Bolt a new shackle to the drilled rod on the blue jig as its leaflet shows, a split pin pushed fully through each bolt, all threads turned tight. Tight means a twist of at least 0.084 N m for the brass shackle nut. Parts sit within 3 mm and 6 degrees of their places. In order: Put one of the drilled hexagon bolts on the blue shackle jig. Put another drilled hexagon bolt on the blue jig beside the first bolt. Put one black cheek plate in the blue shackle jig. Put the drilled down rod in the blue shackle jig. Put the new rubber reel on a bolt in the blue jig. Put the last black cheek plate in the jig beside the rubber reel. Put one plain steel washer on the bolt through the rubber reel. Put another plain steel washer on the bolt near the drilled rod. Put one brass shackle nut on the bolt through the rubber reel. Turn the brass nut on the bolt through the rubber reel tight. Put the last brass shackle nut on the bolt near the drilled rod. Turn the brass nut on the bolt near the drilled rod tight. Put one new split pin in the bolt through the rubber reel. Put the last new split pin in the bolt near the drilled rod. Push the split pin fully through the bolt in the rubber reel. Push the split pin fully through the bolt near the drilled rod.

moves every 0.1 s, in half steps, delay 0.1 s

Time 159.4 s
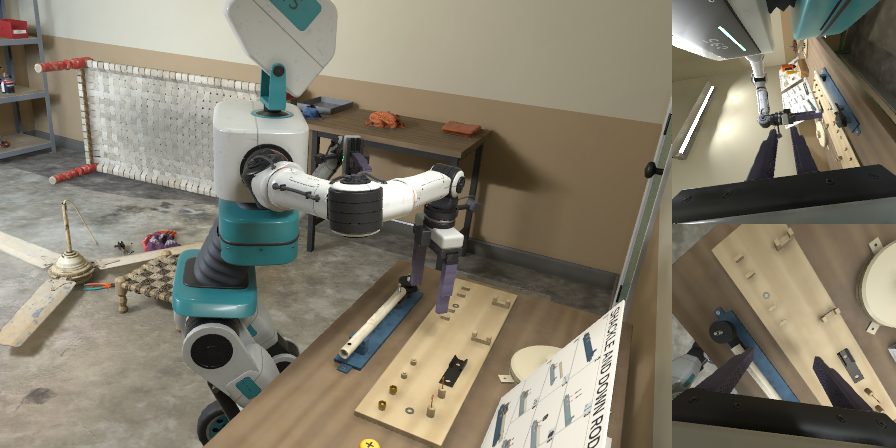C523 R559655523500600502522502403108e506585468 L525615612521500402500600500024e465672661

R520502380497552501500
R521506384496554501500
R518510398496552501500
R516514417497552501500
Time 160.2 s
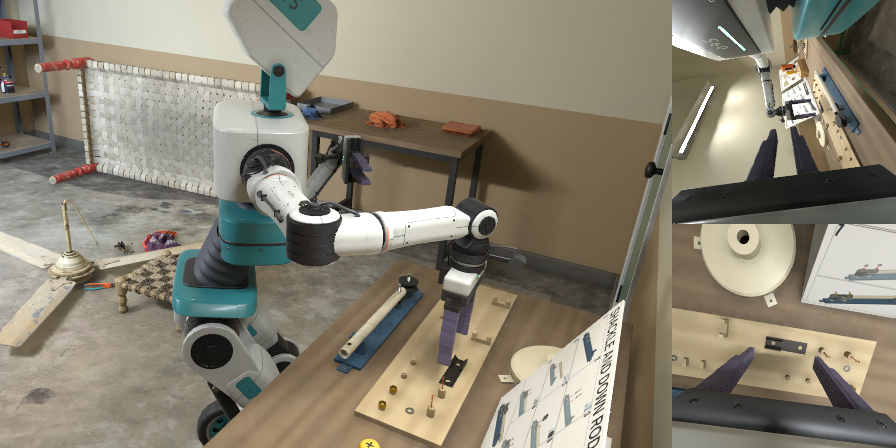C523 R564660489500600501450501413108e494593462 L525615612521500402500600500024e465672661

hold
hold
hold
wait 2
R508510494
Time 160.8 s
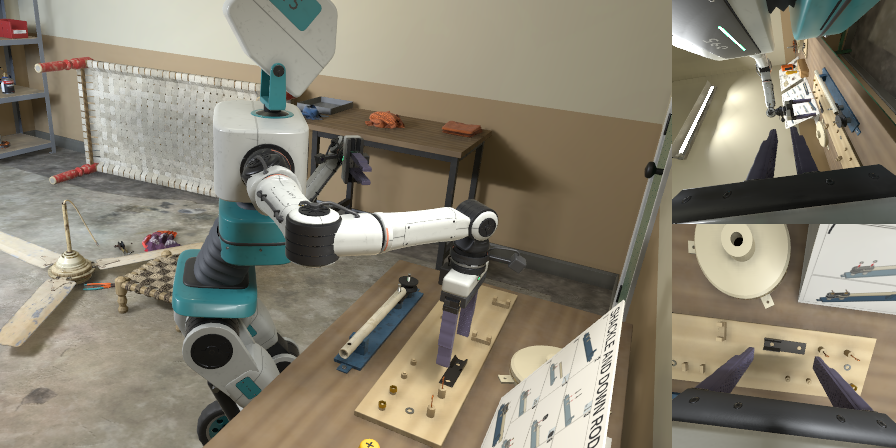C523 R564660489500600501450501413108e494593462 L525615612521500402500600500024e465672661

R518522491
R518536491
R511542493498500499500
R506540496
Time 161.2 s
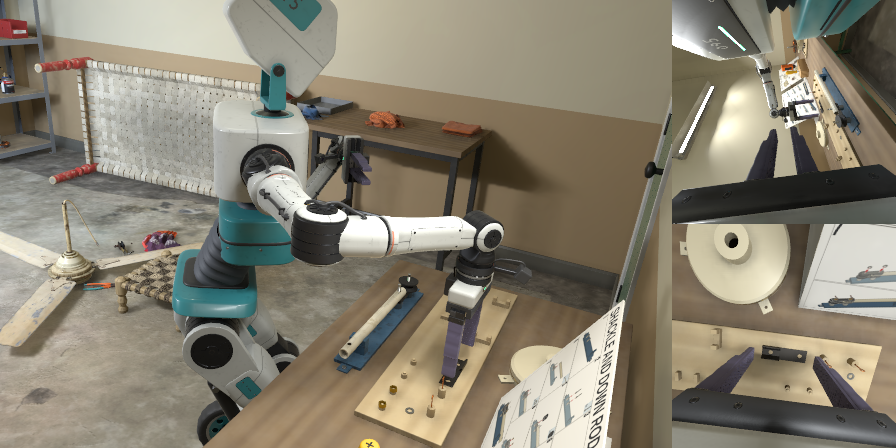C523 R567667487500600500450500413108e496592463 L525615612521500402500600500024e465672661

R503534497
R501526498
R500518500
hold
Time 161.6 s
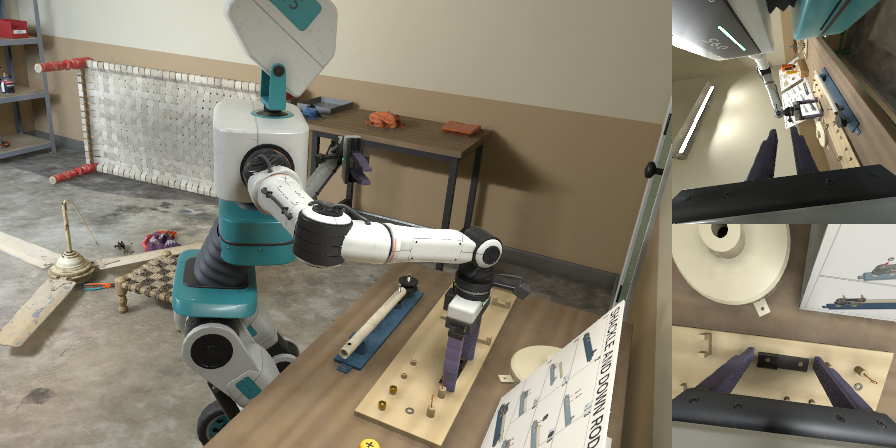C523 R567673487500600500450500413108e497593463 L525615612521500402500600500024e465672661

hold
R500502500500500500460
R500502500500500500460
R500502500500500500460
R500504500500500500460
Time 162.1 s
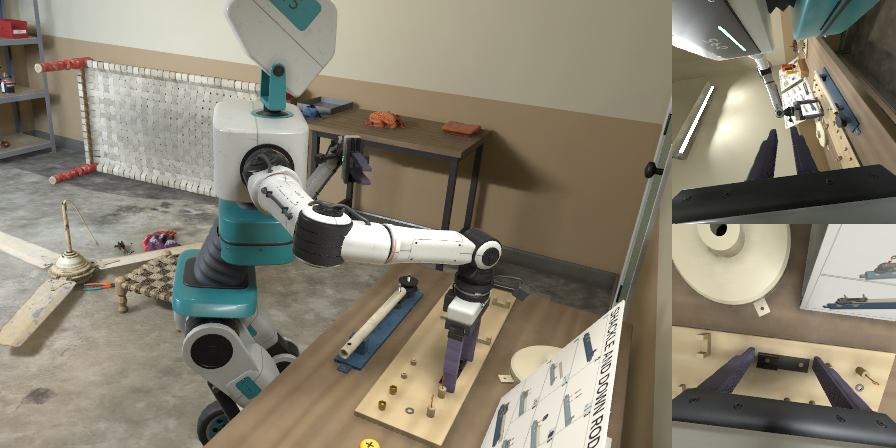C523 R567673487500600500450500413093e497593463 L525615612521500402500600500024e465672661

R500504500500500500490
R500504500500500500490
R500504500500500500490
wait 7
R499482502500496500500
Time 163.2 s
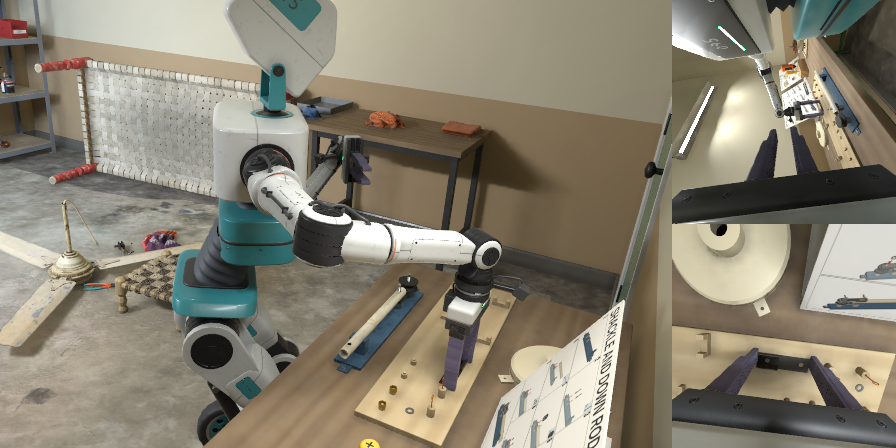C523 R567673487500600500450500413093e497593463 L525615612521500402500600500024e465672661

R497460501500490500500
R496436505500474500500e494488500
R494420513500454500500e496482501 L501500496
R488408528499440502500 L506500477
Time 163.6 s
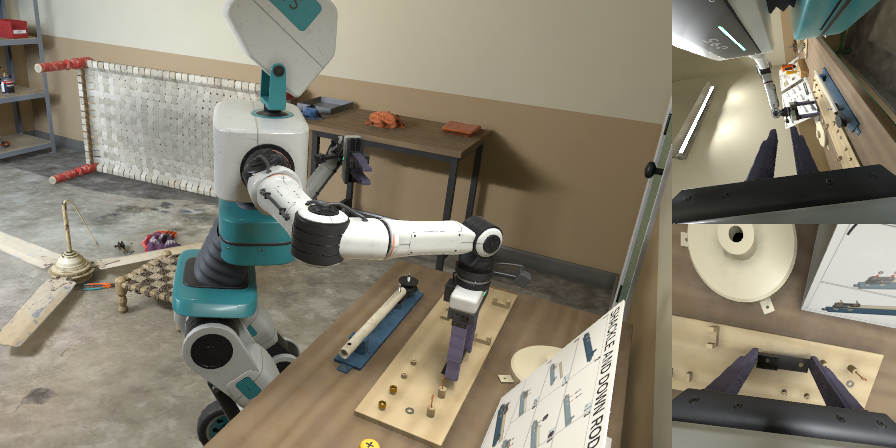C523 R567663488501600500464500407093e496591463 L525615612521500402500600500024e465672661

R479404542499432502500 L512500453
R471406554497428501500 L518500430
R466412562497428501500 L521502414
R463418572499430502500 L525502403e508498471
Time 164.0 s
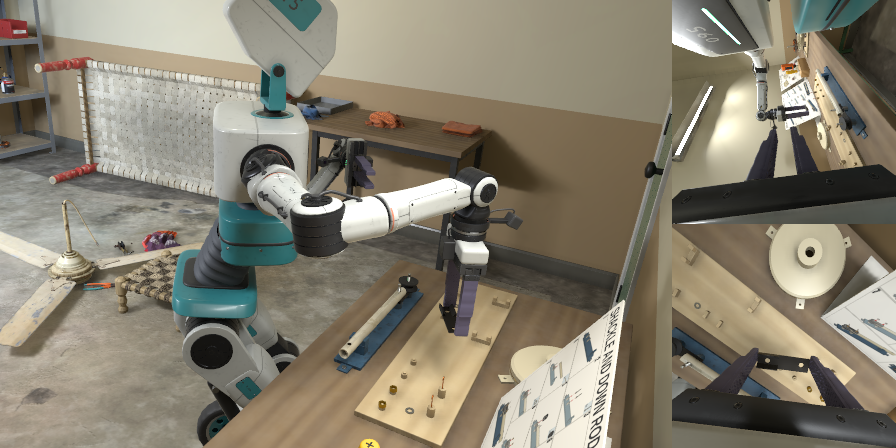C523 R562642498501600498515498401093e497587463 L528615600521500402500600500024e467672654

R461424577499430502500 L527502397e513496492
R457432582499428502500 L527502397e519494494
R454438586499426504500 L527502397e527492490
R454446586499422504500 L527502397e532490488
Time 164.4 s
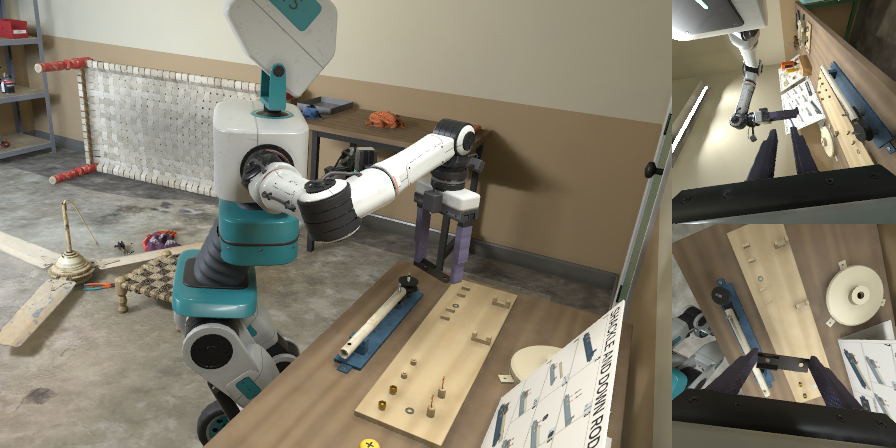C523 R553626515502600497565497424093e502579467 L534615577520500402500600500024e471671652

R456454586501420504500 L529502398e539488490
R461464577501420504500 L527502403e538486481
R467476567499420502500 L523502415e539484486
R474490550499416502500 L517502432e530486485
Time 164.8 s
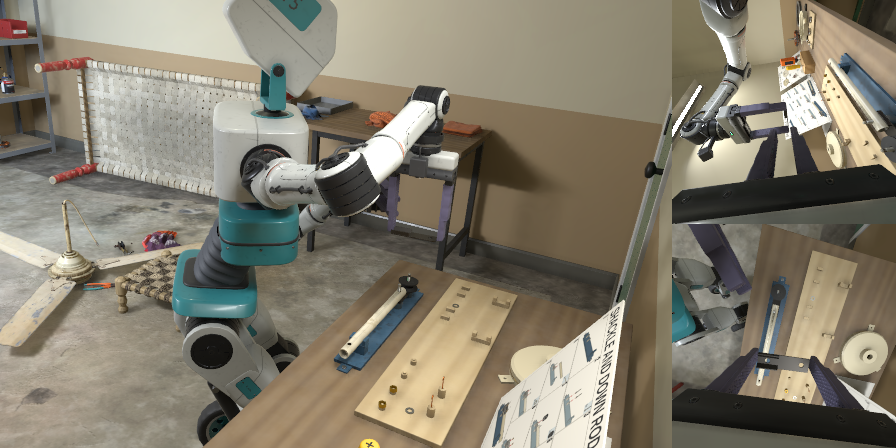C523 R544617532502600496597498475093e508571473 L539616555520500402500600500024e480668649

R484498535499418504500 L512502451e517490481
R492502516501450504500 L507502473
R498502506502484501500
hold
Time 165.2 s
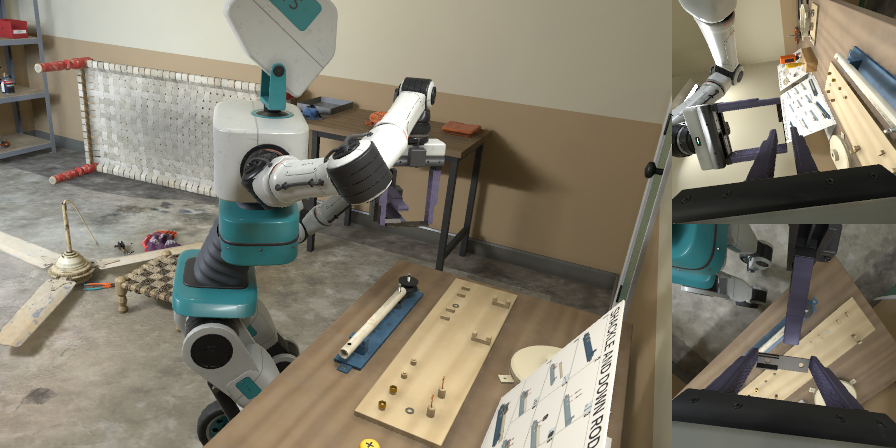C523 R541616538501600497598499521093e510570475 L541616546521500402500600500024e482666646

R500500500500500500500
L502500501
hold
hold
hold
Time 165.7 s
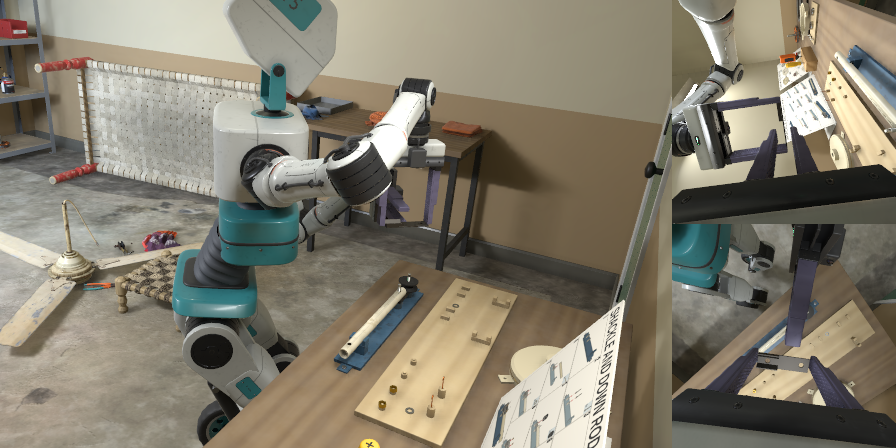C523 R541616538502600497598499521093e510570475 L542616546521500402500600500024e483666646

L504500482
L508500465
L509500456
L509500461501498498500e517490487
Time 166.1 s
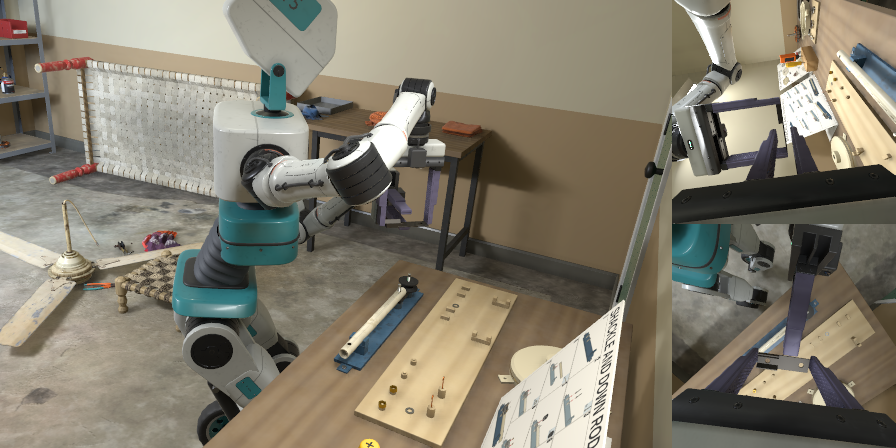C523 R541616538502600497598499521093e510570475 L543616540521500402500600500024e484665642

L507500468e522490499
L508502477e518490504
L504502489
hold
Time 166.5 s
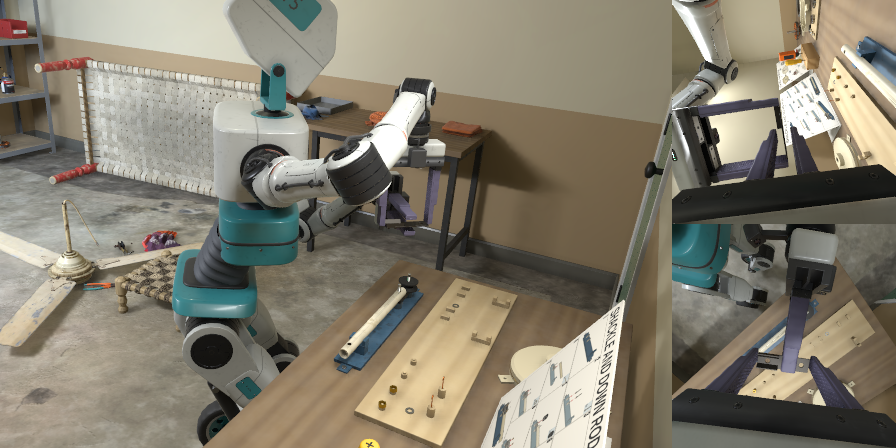C523 R541616538502600497598499521093e510570475 L544616535521500402501600500024e487663642

hold
L500498500500500500476
hold
hold
hold
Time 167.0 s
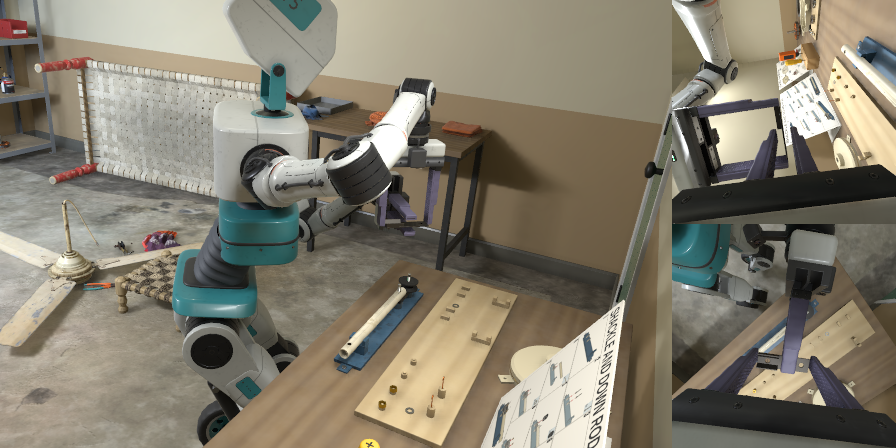C523 R541616538502600497598499521093e510570475 L544616535522500402501600500015e487663642

hold
hold
R500500500498500499500
hold
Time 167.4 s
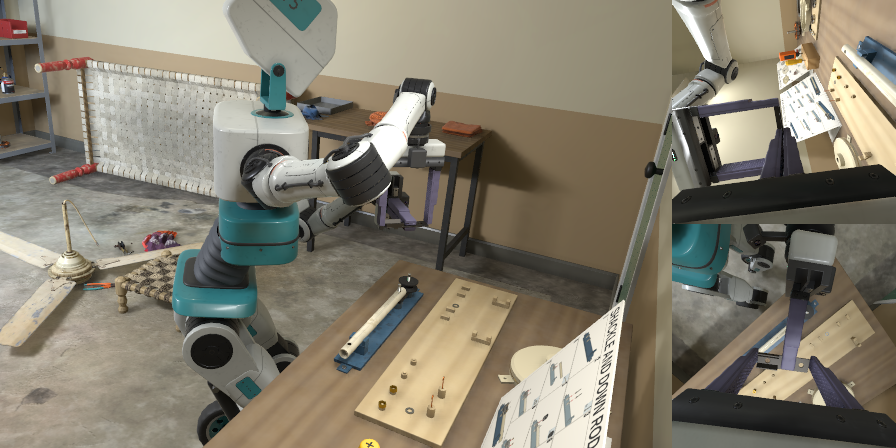C523 R541616538502600497598499521093e510570475 L544616535521500402501600500002e487663642

hold
R500500500500500500535
hold
hold
L500500500
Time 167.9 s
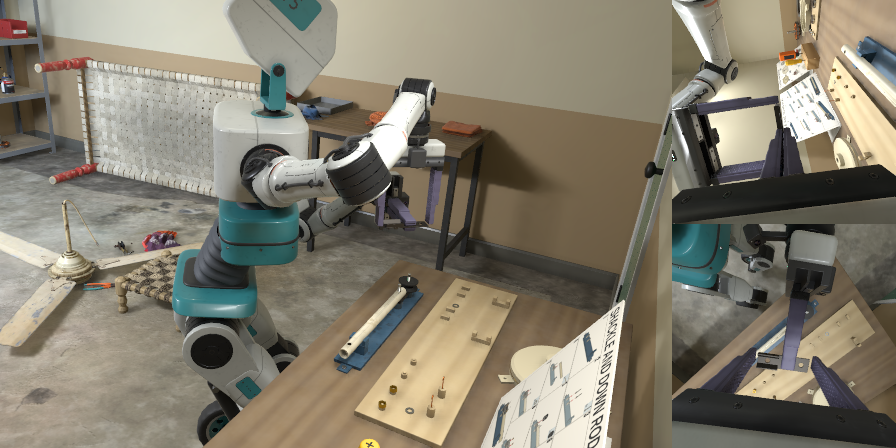C523 R541616539502600497598499521122e510570475 L544616535522500402501600500002e487663642

hold
hold
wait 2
R501500496502500501500 L500498500510500457500
R501500490503500503500 L498494499520500416500
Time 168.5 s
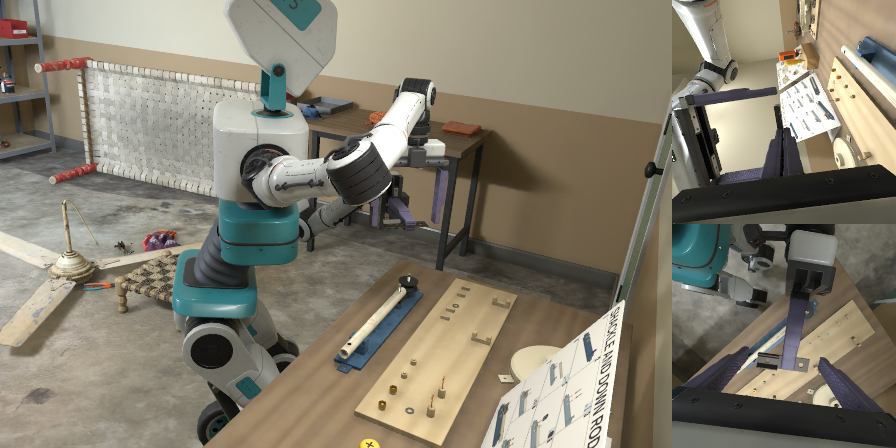C523 R541616538502600497598499521128e510570475 L544616535522500402514599503002e489662644

R501498490503500503500 L496492499524500400500
R503498492504500501500 L496494499522500400500
R502500494 L496494501522502400500
L494496500524502400500
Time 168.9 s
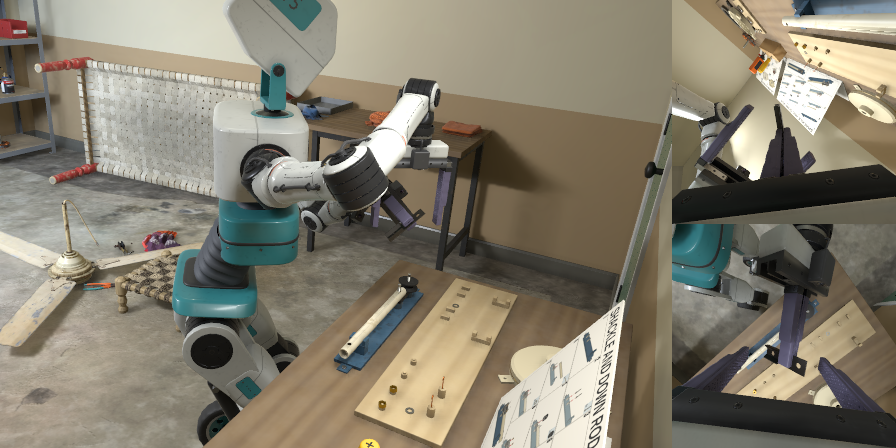C523 R542616536500600500598500521128e509572473 L543615535522500402578560517002e498657655

R500500500 L492498499524500400500
L492498497523500402500
L494500498523502402500e544450545
L494502498524502400500
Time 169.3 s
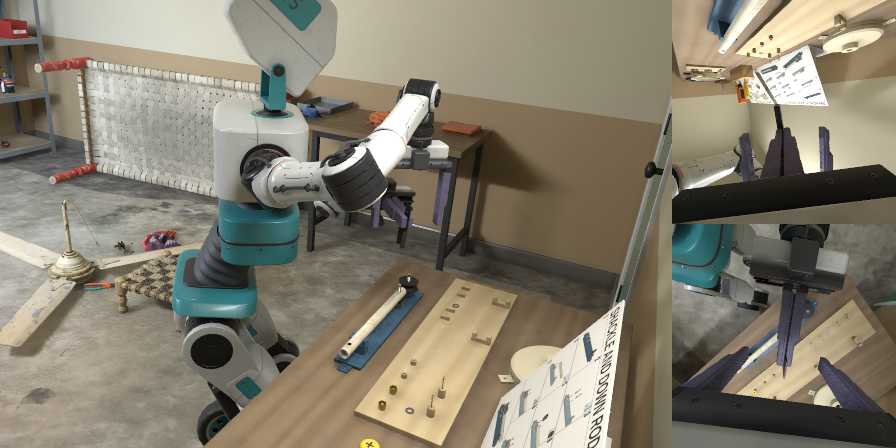C523 R542616536500600500598500521128e509572473 L542614534522500402597486521002e507648664

L494504500524500400500e536446538
L494502500524500400500
L494504500523502402500
L496506499523502402500
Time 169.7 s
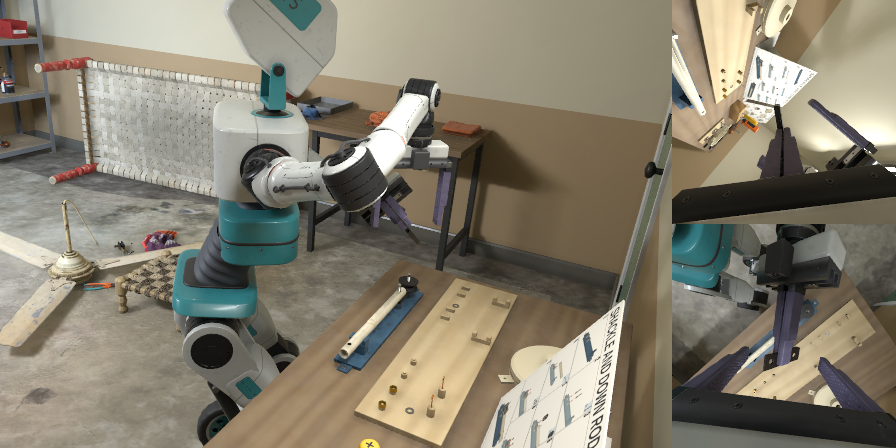C523 R542616536500600500598500521128e509572473 L540615534521500402559420513002e514637671

L498508499524500400500e513476511
L498506499523500408500e503496503
L498504499513500443500
L500500500
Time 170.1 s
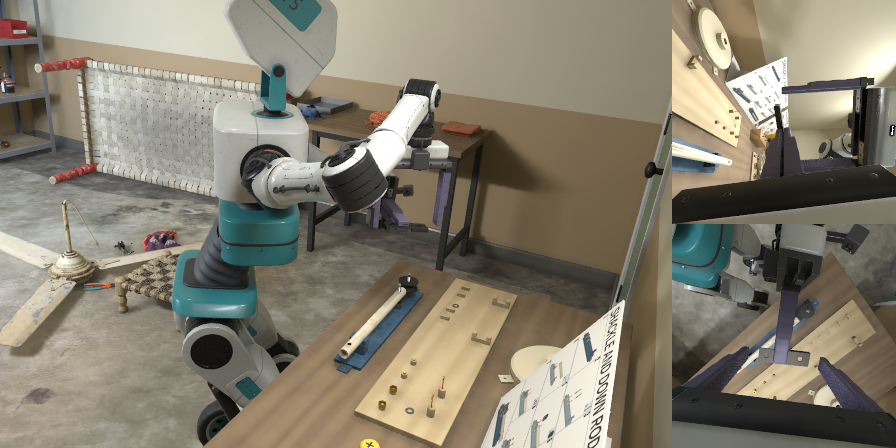C523 R542616536500600500598500521128e509572473 L540616534521500402500400500002e516634672

L502500501501500498500
hold
hold
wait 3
R500504500501500503476
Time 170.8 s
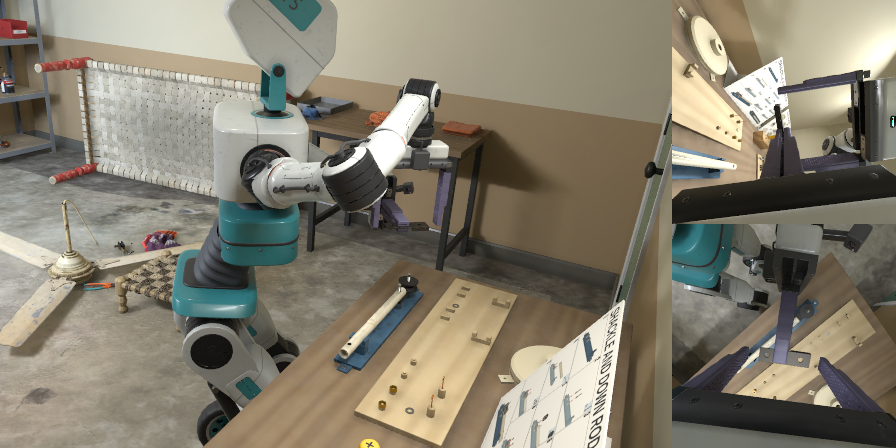C523 R542616536500600500598500521128e509572473 L540616534521500402500400500002e516634672

R501508503501500503460
R502508501501502503460
R500502500499502502460
R500500500500500500460
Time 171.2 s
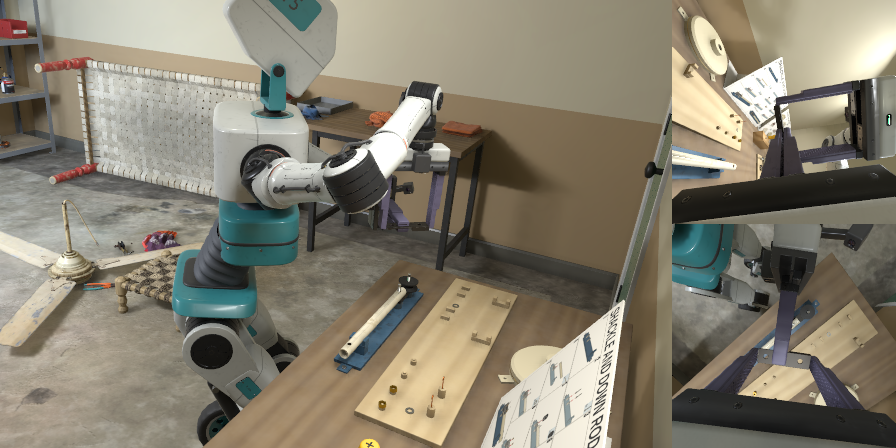C523 R542617536498600500598502521093e509573473 L540616534521500402500400500002e516634672

R500500500500500500490 L500500500
R500500500500500500490
R500500500500500500490
L500500500501500498500
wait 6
L500500500500500500522
hold
hold
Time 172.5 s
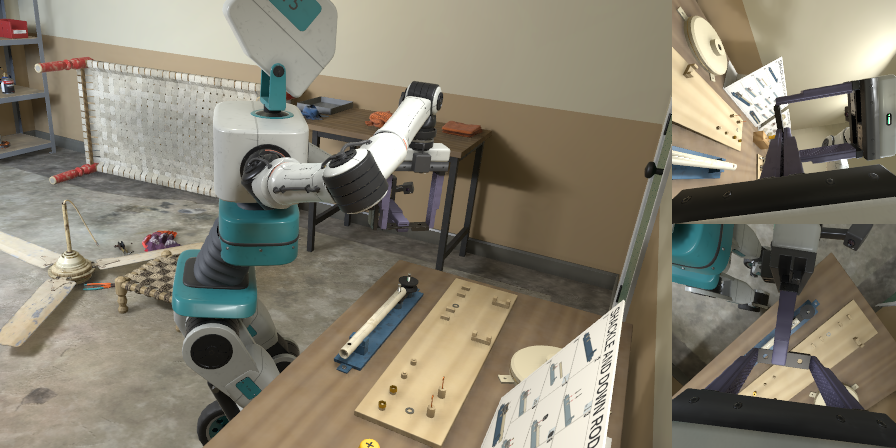C523 R542617536499600500598501521093e509573473 L540616534521500402499400500002e516634672

hold
hold
hold
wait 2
Le493514496
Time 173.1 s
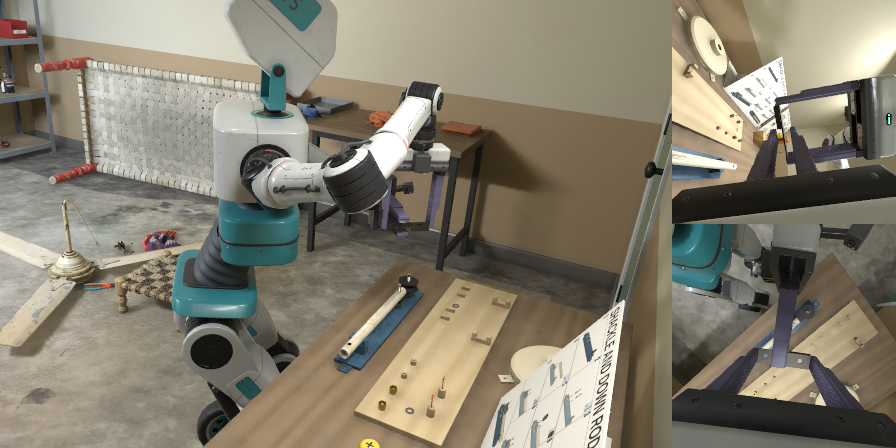C523 R542617536499600500598501521093e509573473 L540616534521500402499400499024e516634672

Le483532488
Le476544483
Le470550477
Le465554471
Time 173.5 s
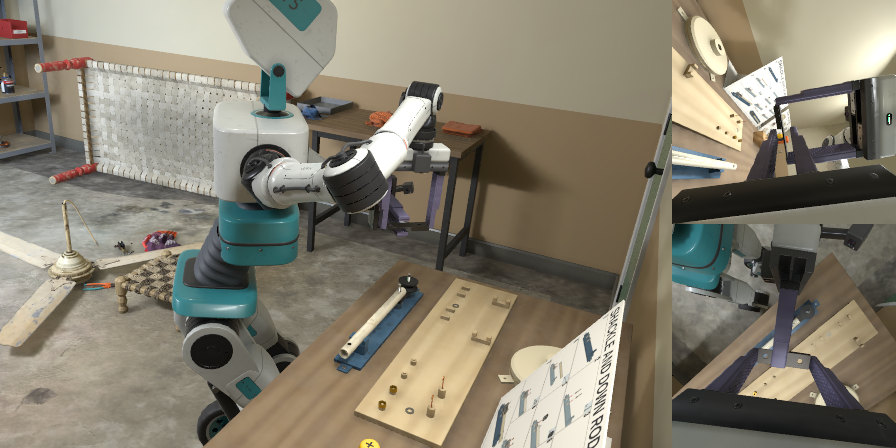C523 R542617537499600500598501521093e509573473 L540616534521500402499400499024e511642669

Le459556465
Le454558457
Le450556449
Le444554443
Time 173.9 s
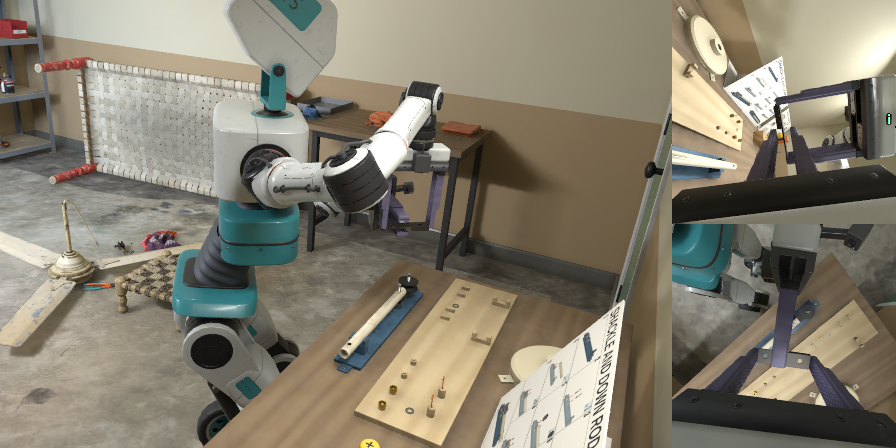C523 R542617536499600500598501521093e509573473 L540616534521500402499400499024e502654660

Le440548435
Le438542428
L498500512e449530451
L493500533e467518497
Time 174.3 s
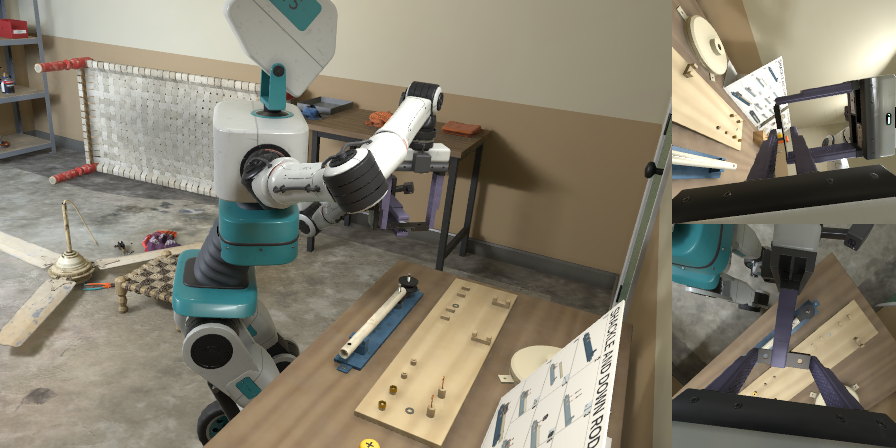C523 R542617536498600500598501521093e509573473 L540616535521500402499400500024e489663647

L487500557e479514537
L481500574e480514559
R502502507500522500500 L476498587e474512569
R506508521498562499500 L473500597e468510580
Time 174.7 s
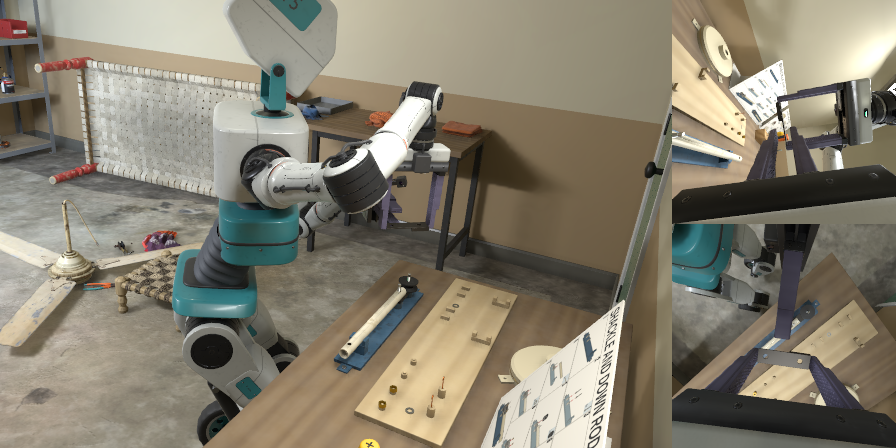C523 R542618537499600501599501514093e509572473 L536616551522501402499400499024e484666658

R510518533497590501500 L472500600e463506584
R512526538497598501500 L472500600
R512532538500598500500e516482520 L468498599
R512540540500598500500e516482522 L466498598
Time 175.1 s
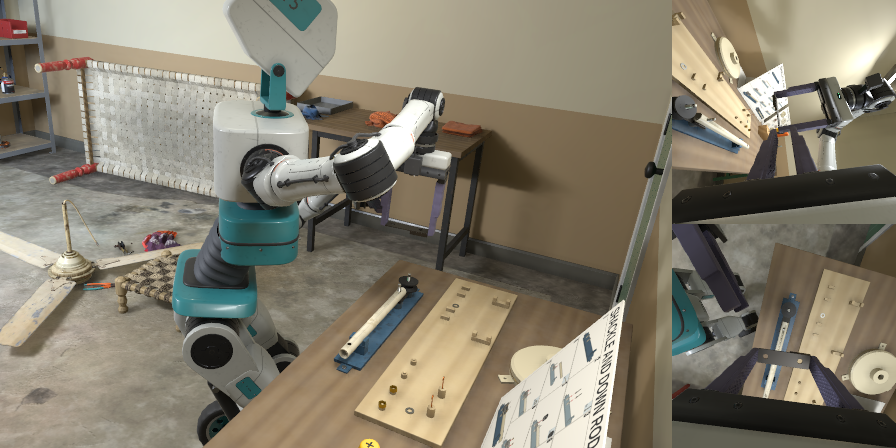C523 R545623545498600500584502446093e514568478 L530616573522501402499400499024e475666677

R510548539498598499500e519486524 L466498598
R510558537498598499500e523492525 L466500598
R512568534498598499500e524496523 L462500597
R509576529498600499500e524502521 L459498596
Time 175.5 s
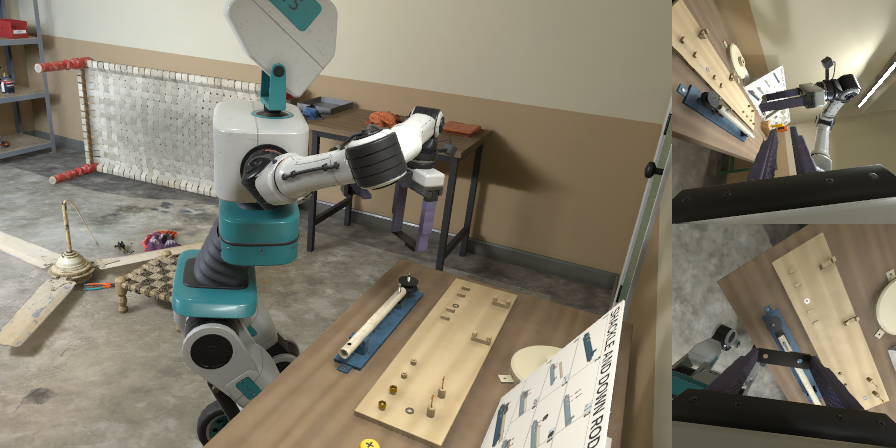C523 R547636553497600500525501403093e519566484 L522617595522501402499400499024e459663694

R505580523498594499500e523508519 L459498596
R503580516500584500500e520510515 L457500595
R504568508500566500500 L453498594
R501552503498544499500 L447498592
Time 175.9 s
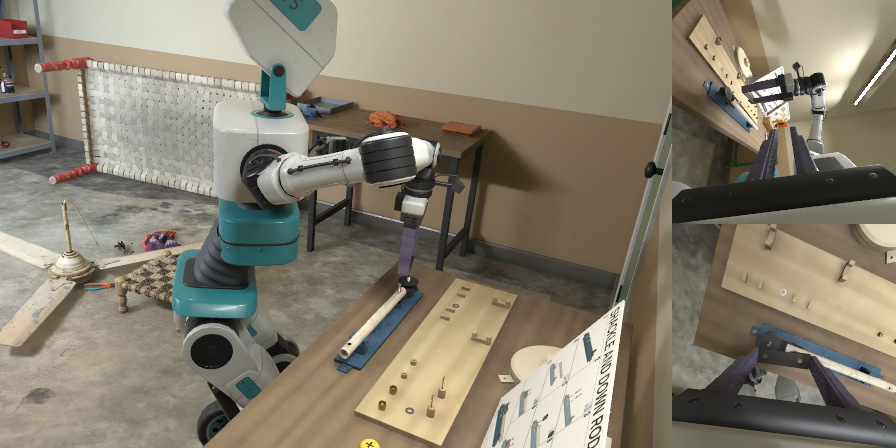C523 R548653556497600501463500407093e524568488 L513616616522501402499400499024e438657701

R499532502499524497500 L448498584
R500512500501510498500 L451498574e441500474
L458498560e460508467
R500500500 L468500544
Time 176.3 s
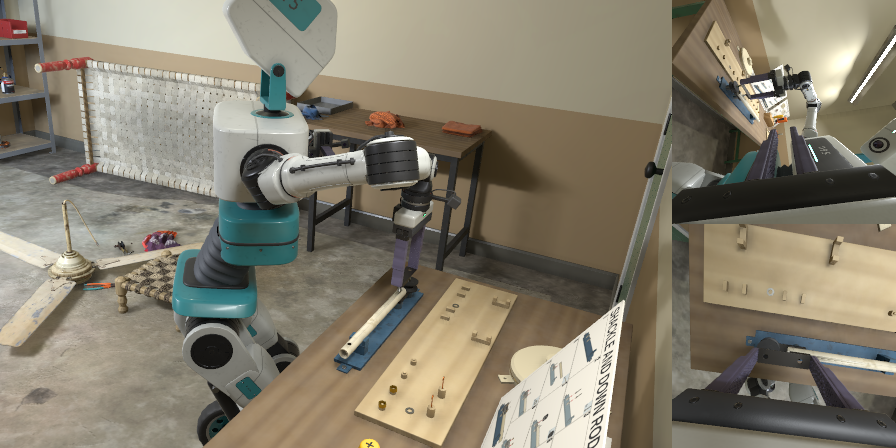C523 R548657556498600501453500412093e525569488 L502616632522501402499400499024e424656697

L480500529
hold
L499498504
L500498500
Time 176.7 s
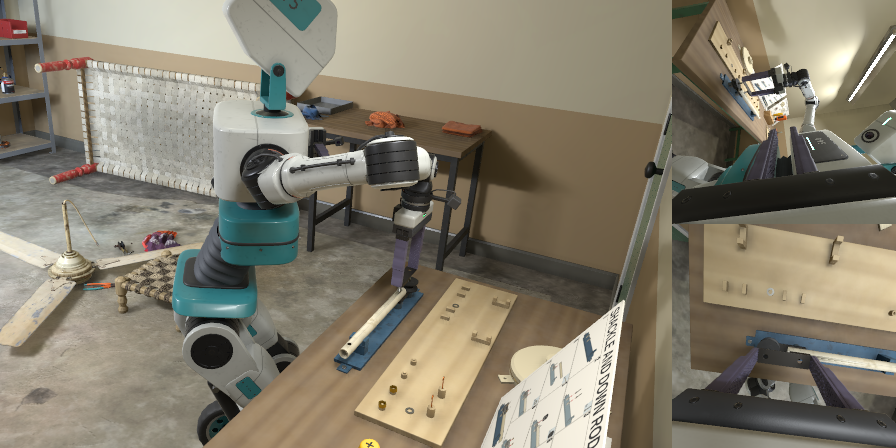C523 R548657557498600501453500412093e525569488 L500616636521500402499400499024e422656695

hold
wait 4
R500508500
R500516500
R500520500
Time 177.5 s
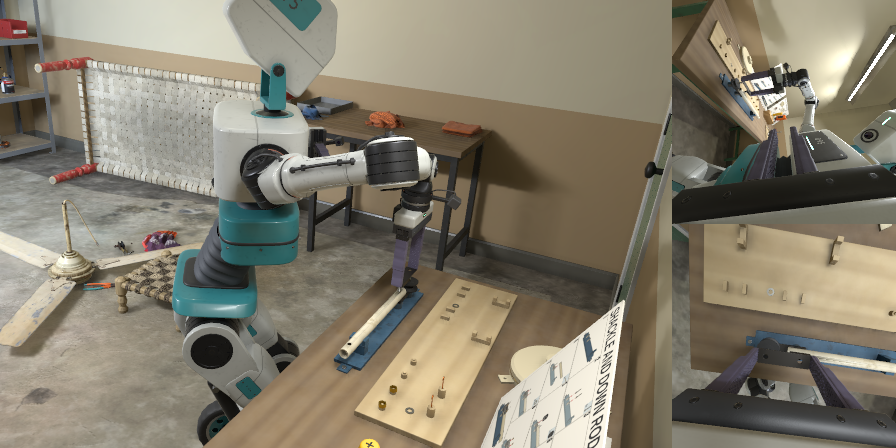C523 R548658557498600501453500412093e525570488 L500616636521500402499400499024e422656695

R500520500
R500520500
R500516500
R500508500
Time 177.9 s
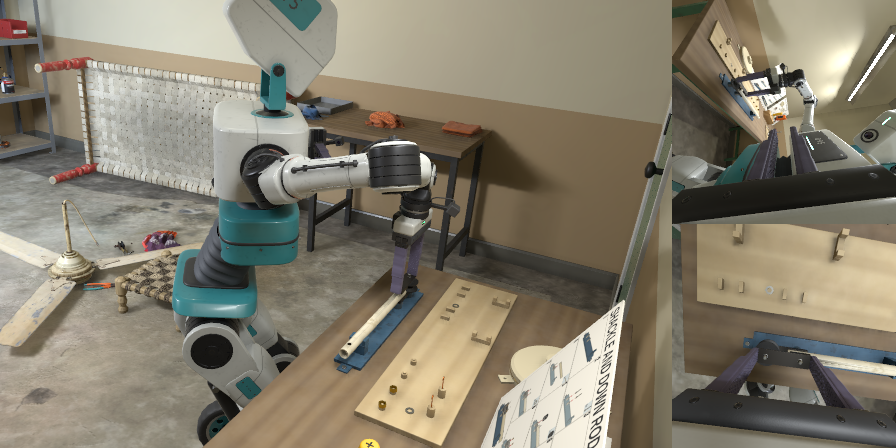C523 R548663557498600501453500412093e527571489 L500616636521500402499400499024e422656695

hold
hold
hold
R500500500500500500513
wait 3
